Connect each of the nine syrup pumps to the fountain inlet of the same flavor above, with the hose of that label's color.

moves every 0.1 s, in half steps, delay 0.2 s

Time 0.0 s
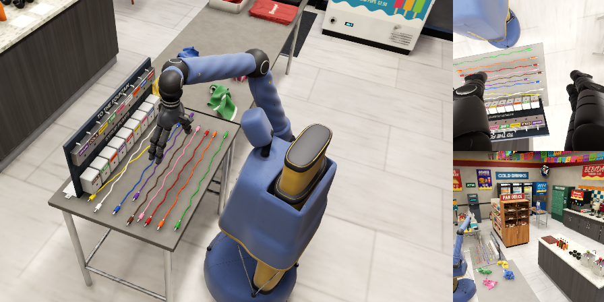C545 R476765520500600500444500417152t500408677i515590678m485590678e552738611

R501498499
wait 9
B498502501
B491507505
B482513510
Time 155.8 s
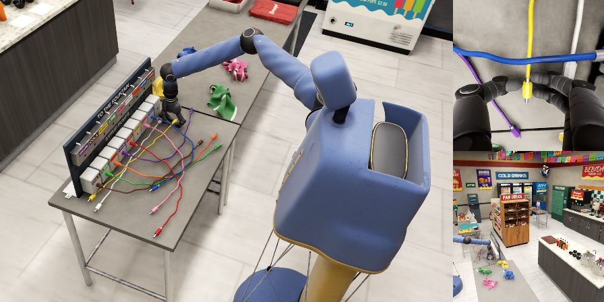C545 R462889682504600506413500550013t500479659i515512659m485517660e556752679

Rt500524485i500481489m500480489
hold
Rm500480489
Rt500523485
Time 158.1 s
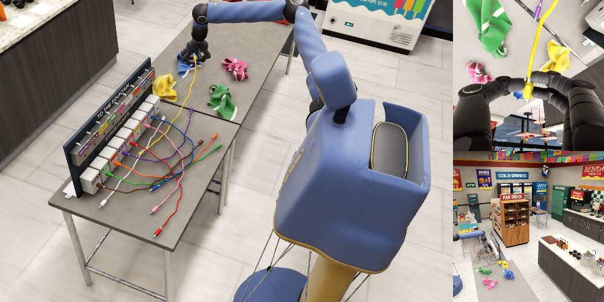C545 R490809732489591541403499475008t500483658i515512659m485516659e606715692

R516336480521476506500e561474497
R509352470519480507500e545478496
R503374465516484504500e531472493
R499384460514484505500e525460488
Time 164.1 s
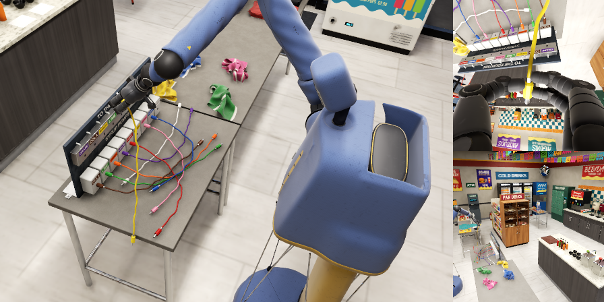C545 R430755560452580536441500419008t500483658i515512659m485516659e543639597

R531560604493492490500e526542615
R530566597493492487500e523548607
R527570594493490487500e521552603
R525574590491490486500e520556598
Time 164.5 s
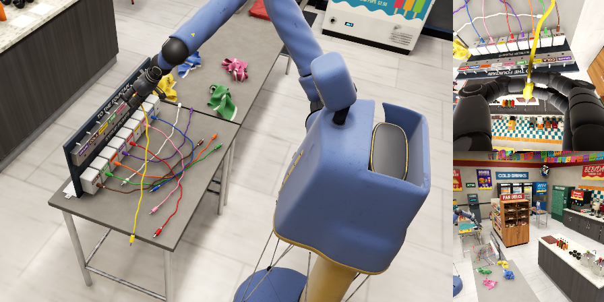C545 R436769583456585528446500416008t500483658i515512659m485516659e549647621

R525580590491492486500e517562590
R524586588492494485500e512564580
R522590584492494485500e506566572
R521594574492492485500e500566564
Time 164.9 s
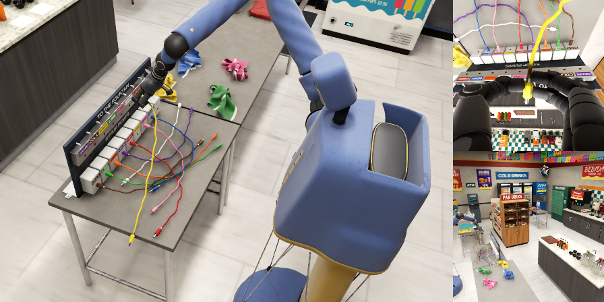C545 R441788603464591520452500412008t500483658i515512659m485516659e553659640

R520598569492492485500e495568555
R517604563492494485500e489570547
R514606555494494486500e480570539
R513612548494492486500e473574532
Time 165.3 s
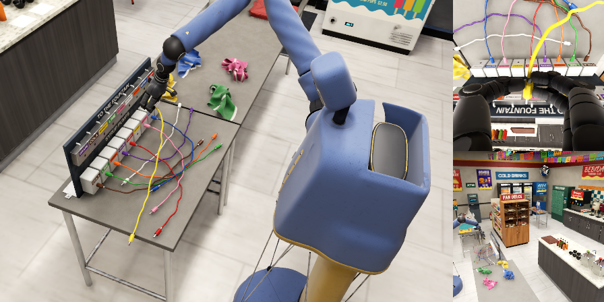C545 R445810619474596513457500410008t500483658i515512659m485516659e552673651

R510616539495492487500e465576525
R507620531494494489500e459578517
R505620524495494490500e456578511
R505622518495494490500e453580506
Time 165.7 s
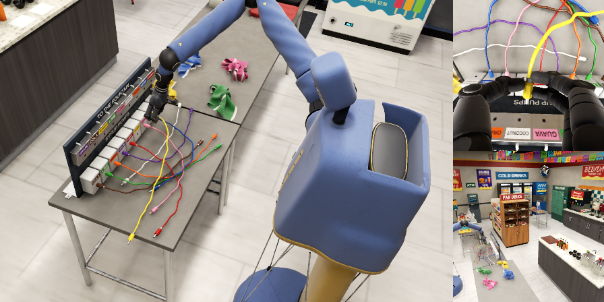C545 R447836628483598507461500408008t500483658i515512659m485516659e545688656

R500620514497494492500e450584500
R486614517498494493500e446588493
R468608519498496496500
R450582521499498499500e457594496
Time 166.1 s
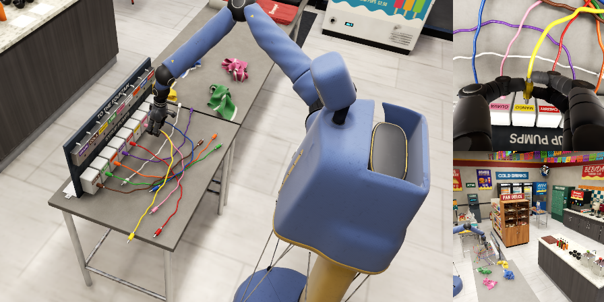C545 R447863633490599504466500406008t500483658i515512659m485516659e535705656

R443556520e472596504
R451528520e485580508
R465510514e492558506
R480496506501500501500e494536503
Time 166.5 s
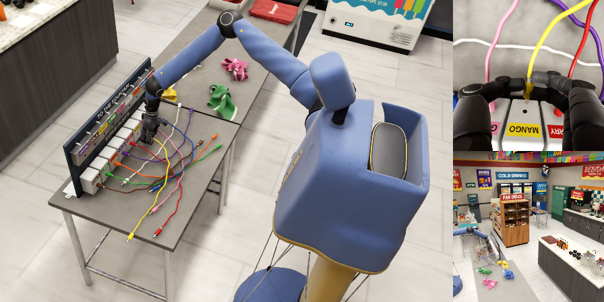C545 R436877638492600502467500406008t500483658i515512659m485516659e528723656

Re497516500
hold
hold
hold
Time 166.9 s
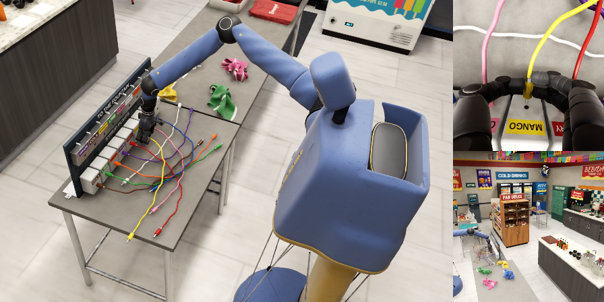C545 R433877639491600503467500406008t500483658i515512659m485516659e528726656

hold
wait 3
R499492499500500497500e496514499
R497490500e493522499
R496494502500500497500e493526499
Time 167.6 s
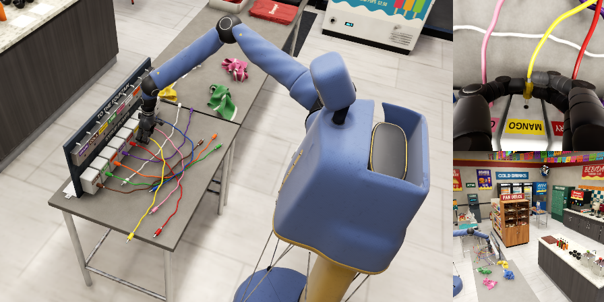C545 R433877639492600503467500406008t500483658i515512659m485516659e528727656

R494496500e499522501
R494496500e499522501
R494496500e500524503
R494496500e499524501
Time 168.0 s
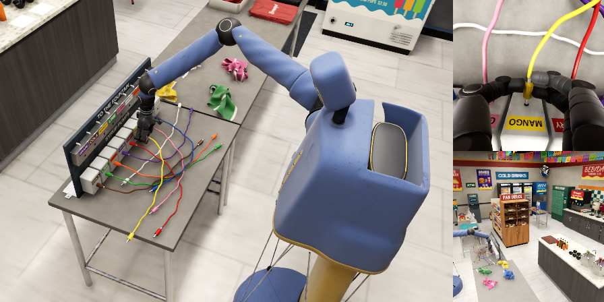C545 R431877639493600503466500406008t500483658i515512659m485516659e528730657

R496496502e500524503
hold
hold
hold
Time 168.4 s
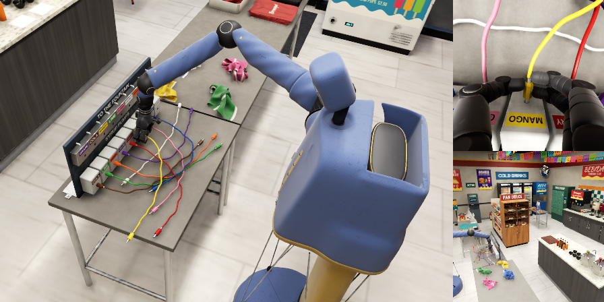C545 R430876640493600503466500406008t500484658i515512659m485516659e528733658

R496498499e496518499
R490498502501500501500e499522501
R489498503e499524501
R486496503500500503500e497524500
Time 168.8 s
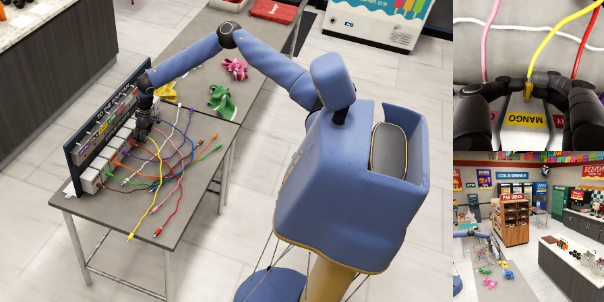C545 R430877640493600503466500406008t500484658i515512659m485516659e528735658

R486496503e493518496
R487496502501500501500
R485496505
R480496506
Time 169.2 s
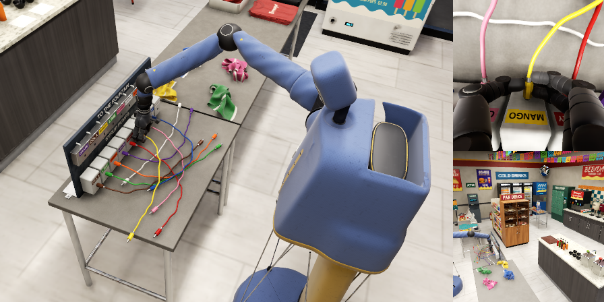C545 R428877641492600503466500406008t500483658i515512659m485516659e528737659

R476496508500500503500
R473496508
hold
R476496508501500501500
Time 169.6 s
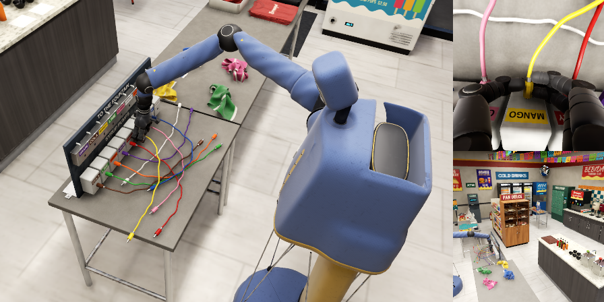C545 R427877641490599503467500406008t500484657i515512659m485516659e528738659

hold
hold
R494496500i500480489m500479489
R504496496t500516490i500487493m500485493
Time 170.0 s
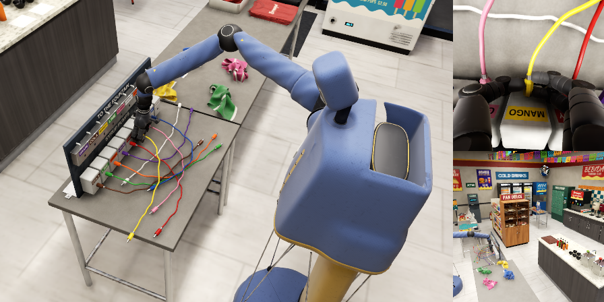C545 R427877641490599504467500406008t500484657i515512659m485516659e528738659

R507498496t500503497i500500498m500497498
Rt500494501i500509501m500506501
Rt500493501i500510501m500507500
Rt500493502i500510502m500507501
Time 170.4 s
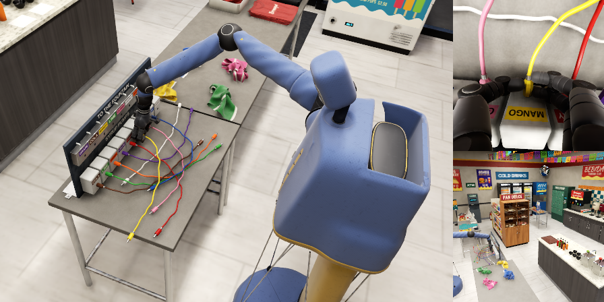C545 R427877641490599504467500406012t500482657i515515659m485517659e529737660

Ri500504500m500504500
Rt500499500i500501500m500501500
Rm500499500
Rt500501500
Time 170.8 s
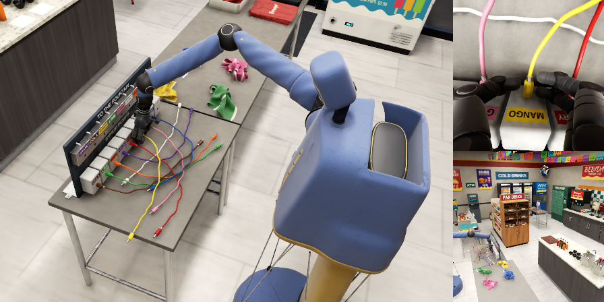C545 R427877641490599504467500406025t500475658i515523660m485523660e529737660

hold
R503496497499504499500
R504496496499508499500t500504500i500496500m500496500
Rt500505500i500495500m500495500
R503496497500502500500m500495500
Rt500503500i500495500m500495500
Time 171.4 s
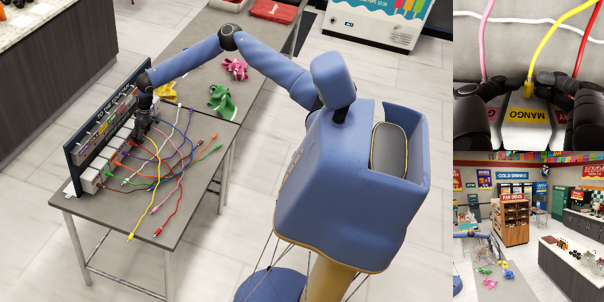C545 R428877641491600503463500407020t500478659i515521660m485521660e529738660

Rt500503500i500495500m500501500
Rt500498500i500495500
Ri500495500
Rt500504498i500497499m500495498
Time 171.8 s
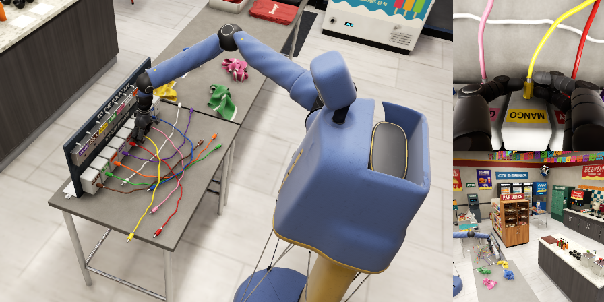C545 R428876641491600503463500407013t500481659i515515660m485519661e530738660

Rt500515492i500490494m500487494
Rt500522486i500484489m500481490
Rt500521487i500484490m500482490
Ri500483490m500482490
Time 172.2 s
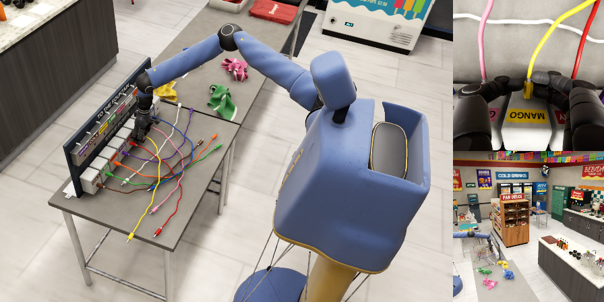C545 R428877641491600503463500407010t500483658i515513659m485517659e530738660

Rt500520487m500481490
Rt500521487i500482490
Rt500521486m500480490
R499496499t500522485i500481489m500479489
R494496500501500501500
R490496502
R485496505502502504500
R480496506
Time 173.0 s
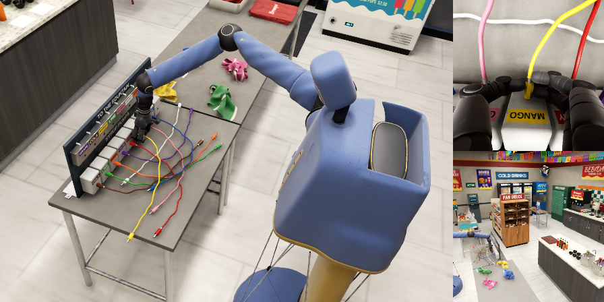C545 R428877641490599504463500407008t500484657i515513659m485517659e529738660

R476494508502500504500
R475496509
R478496506
R478496506501502501500
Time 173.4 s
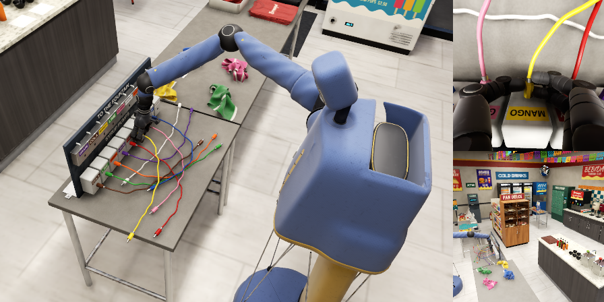C545 R427877641488599505463500407008t500484657i515513659m485517660e530738660

hold
hold
R492496500
R501496496t500516490i500487493m500485492
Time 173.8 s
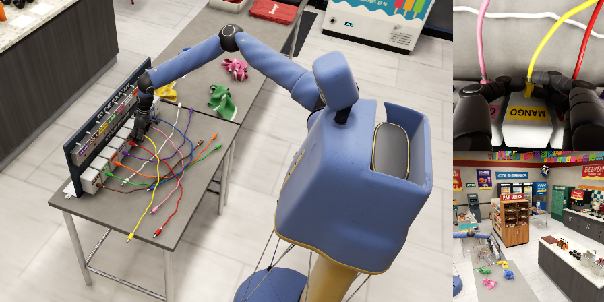C545 R426877641487599505463500407008t500484657i515513659m485517660e529739660

R503496497t500503497i500499498m500496497
R501496496t500493501i500508501m500504500
R501496496500500500500t500492502i500510502m500506501
Rt500493502i500510502m500506501
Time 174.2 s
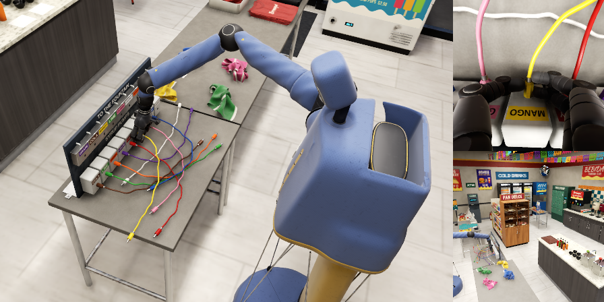C545 R426877641487599505463500407011t500483657i515514659m485517659e530738661

Ri500504501m500505501
Rt500499500i500501500m500504500
Rt500501500
Rm500499500
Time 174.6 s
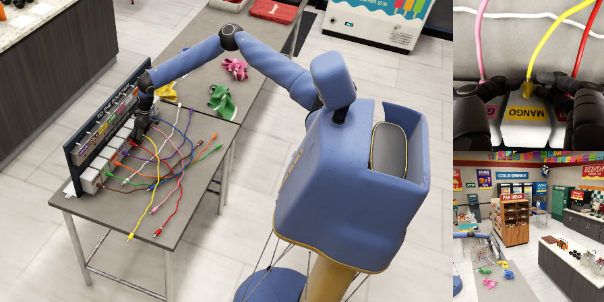C545 R426876641487599505463500407026t500475659i515523660m485523660e531738661

hold
R503496500m500498500
hold
hold
hold
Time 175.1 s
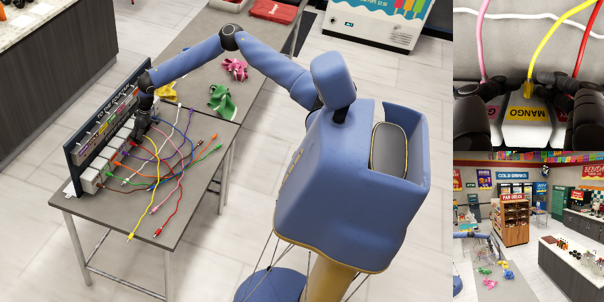C545 R427876641487599505463500407024t500476659i515523660m485523660e531738661

R510478493498500493500t500499500e488492489
R520458491495500487500e490476488
R534446493492504485500
R552448500492508482500
